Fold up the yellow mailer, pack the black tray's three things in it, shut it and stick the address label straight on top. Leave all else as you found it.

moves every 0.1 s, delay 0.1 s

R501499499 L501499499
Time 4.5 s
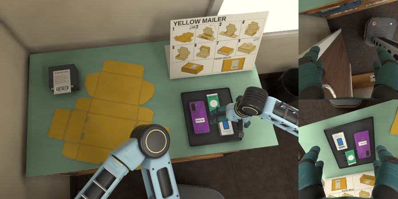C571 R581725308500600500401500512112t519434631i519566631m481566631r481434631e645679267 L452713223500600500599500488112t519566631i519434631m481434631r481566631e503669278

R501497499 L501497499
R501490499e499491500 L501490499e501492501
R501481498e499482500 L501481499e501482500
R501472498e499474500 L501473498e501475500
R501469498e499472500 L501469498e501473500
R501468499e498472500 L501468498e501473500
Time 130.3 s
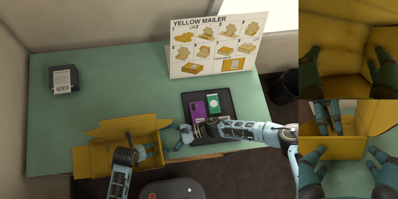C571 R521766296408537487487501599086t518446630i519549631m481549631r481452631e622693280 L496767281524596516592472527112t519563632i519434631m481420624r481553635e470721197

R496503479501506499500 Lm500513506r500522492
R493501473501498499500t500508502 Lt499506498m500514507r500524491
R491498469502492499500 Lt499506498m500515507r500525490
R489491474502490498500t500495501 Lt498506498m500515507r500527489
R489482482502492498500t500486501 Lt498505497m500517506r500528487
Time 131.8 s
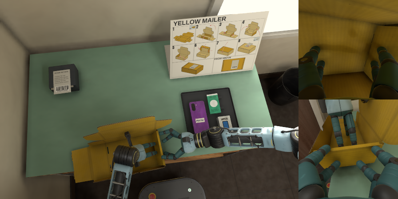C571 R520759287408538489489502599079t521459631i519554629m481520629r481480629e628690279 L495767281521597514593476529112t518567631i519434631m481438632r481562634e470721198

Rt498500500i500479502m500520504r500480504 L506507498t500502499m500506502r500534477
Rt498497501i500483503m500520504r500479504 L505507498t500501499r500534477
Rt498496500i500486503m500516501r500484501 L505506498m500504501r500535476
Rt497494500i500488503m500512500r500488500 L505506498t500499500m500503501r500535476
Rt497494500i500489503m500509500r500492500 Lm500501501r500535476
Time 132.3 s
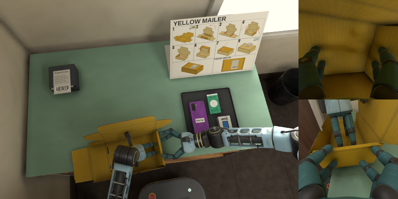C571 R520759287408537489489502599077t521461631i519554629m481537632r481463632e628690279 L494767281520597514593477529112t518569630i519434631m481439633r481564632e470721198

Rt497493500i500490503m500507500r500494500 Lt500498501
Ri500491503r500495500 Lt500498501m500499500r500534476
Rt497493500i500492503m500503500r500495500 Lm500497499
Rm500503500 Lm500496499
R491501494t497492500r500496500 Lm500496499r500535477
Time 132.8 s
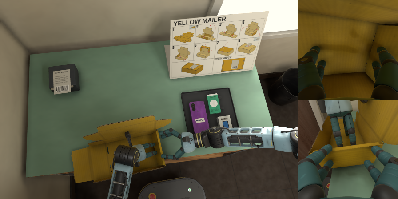C571 R520759287408537489489502599078t521460631i519554629m481545632r481457632e628690279 L494767281519597514593478528112t518567631i519434631m481439633r481564631e470721198

R491498494i500493502 Lm500495499r500535477
R490495494 L507506499m500494498
R490493495 L509506499502502498500m500493497r500535476
Rr500499499 L511507499m500493497
R491495496 L511506500501502498500
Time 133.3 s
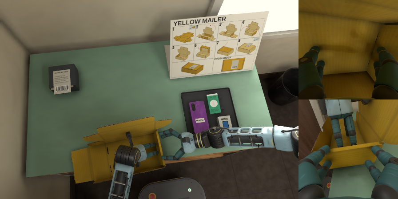C571 R520758286408538488488501599084t519454631i519555629m481547632r481453632e628689280 L495767281519597514594478528112t518566631i519433630m481435632r481571628e470721198

Rt500499500m500501499 L512505501r500529478
L513506502501501498500m500497499r500529478
R494500497 L513506501r500528479
R493502497 L511506501r500529479
R493504497
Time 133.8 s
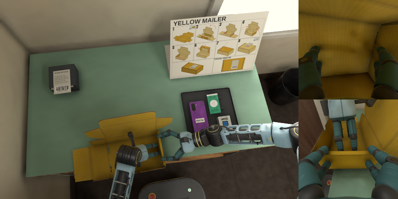C571 R519758286410540484483500599080t518452631i519548631m481547631r481452630e627687282 L497767280520597513594477526112t518566631i519434631m481431630r481567631e471721199

R493507497 Lm500502501
R493509498 Lm500503502
R493510498m500500501 L508506500501500501500m500504502r500532479
L507506500m500505502
R493509497 L506506500m500506503
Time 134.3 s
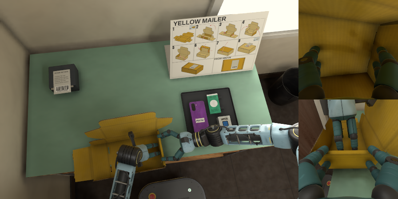C571 R519758286409539484483500599080t519452631i519548631m481548630r481451630e626688281 L497767281521597513594477526112t518566631i519434631m481429629r481565631e471721199

L505506500m500507503
L504506500m500508503
L503506500m500509503r500531480
L503505500r500530481
L503505500m500509503
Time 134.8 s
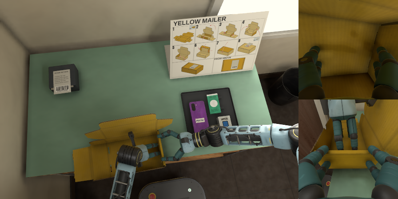C571 R519759286409539485483499599080t520452631i519548631m481548630r481451630e626688281 L497768280519597513594478526112t518566631i519434631m481432630r481567630e471721199

L502505500r500528482
L502505500m500508503r500527483
L502505500
L501505500r500524483
L501504500r500523484
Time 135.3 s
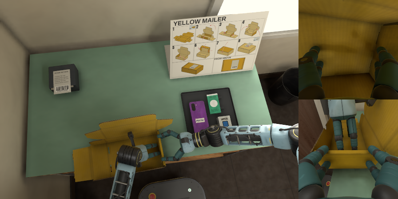C571 R519759286409539485483499599080t520452631i519548631m481548630r481451630e626688281 L496768280518598513594479526112t518566631i519434631m481435631r481570630e470721199

R493508498 L500504500
L499504500r500522486
Lr500521486
Lm500504502r500519487
Lm500503502r500518488
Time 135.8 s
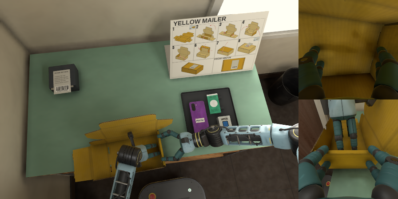C571 R519759286409539485483499599080t520452631i519548631m481548630r481451630e626688281 L496768280517598513595481526112t518566631i519434631m481436632r481572628e470721199

Lr500517489
Lm500502501r500516490
Lr500515491
R494508498 L502501500502500495500m500501500r500514492
R495507497499500499500 L507495500502499494500r500513492
R500506497 L514492501502498494500m500501500r500512493
R508506498499501500500 L521492502502500495500m500501501r500513493
R517506498499502500500 L526494503501501497500m500499500r500516492
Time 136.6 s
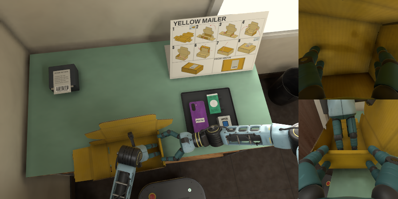C571 R520759286409539484483499598080t520453631i519548631m481548630r481452630e627688281 L498767280519597514594478527112t518566631i519434631m481436632r481564631e472722198

R525506499499503500500 L531496504501503498500m500498499
R528506500499504499500 L533497505501503498500m500498499r500523489e509502511
R527506500499504499500 L531498505501503498500r500524488
R520506500499504499500 L525498504500503498500r500525487
R511506499 Lr500526486
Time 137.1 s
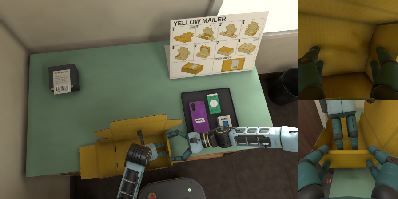C571 R530759286409539488486499599080t520453631i519548631m481548631r481452630e635687277 L508766282521597514595476523112t518565631i519434631m481435631r481561633e475722202

Lt501502499
Lr500527485
Lr500528484
Lr500529484
Lr500529484
Lr500530483 B500492500
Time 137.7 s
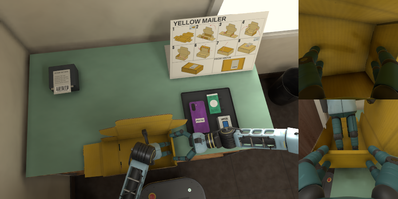C571 R532759286408538489487499599080t520452631i519548631m481548631r481452630e637686276 L510766282521597513595476521112t519566631i519434631m481434631r481562632e476722203

B499479500
Lt499500500r500530482 B499468500
Lr500531481 B499468500
B500479500
Lr500531481
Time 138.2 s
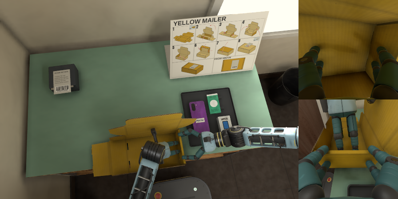C571 R544759287408538488487499599080t520452631i519548631m481548631r481451630e648686278 L521766283521597513595476521112t519566631i519434631m481434631r481563632e487723204

L497501500r500530481
Lr500530481
hold
hold
hold
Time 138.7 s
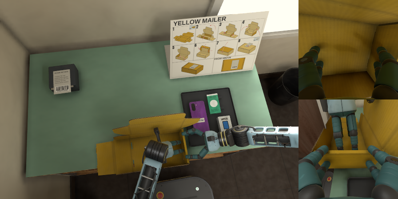C571 R545759288409539489488499599080t520452631i519548631m481548631r481451630e650686278 L522766284522597513595476521112t518566631i519434631m481434631r481567630e488722204

hold
hold
L495494497500498499500t500494500i500505500m500505500r500510494
L486489494501498500500r500498499
L477485494503502503500t500495500i500505500r500494501
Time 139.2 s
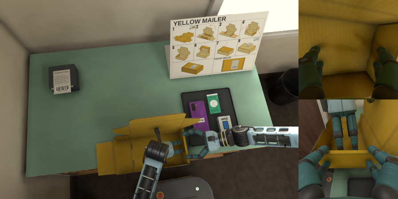C571 R545759288409539489488499599080t520452631i519548631m481548631r481451630e649686278 L522765283522597513595476521111t518563631i519436631m481437632r481568629e487722203

L470484497506508507500t500495500i500505500m500504500r500489503
L470485501508514510500t500495500i500505500m500504500r500490502
L473487503509517512500t500495500i500505500m500504500r500493501
L477488503510518512500t500495500i500504500m500504500r500495500
L478489503510519512500t500495500i500504500m500504500r500495500
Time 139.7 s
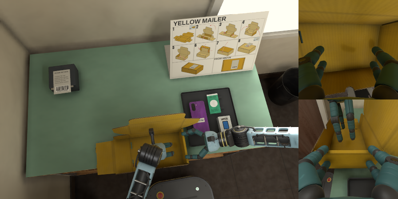C571 R545759288408539489488499599080t520452631i519548631m481548631r481451630e649686278 L512759283515597519598484508096t518556631i519443631m481442632r481558631e480720201

L477490502510520511500t500495500i500504500r500495500
L475490500510521509500t500495500i500504500m500503500r500495500
L471491496509522506500t500495500i500504500m500503500r500495500
L468491491508523504500t500495500i500504500m500503500r500495500
L467491485507523501500t500495500i500504500m500503500r500495500e457467473
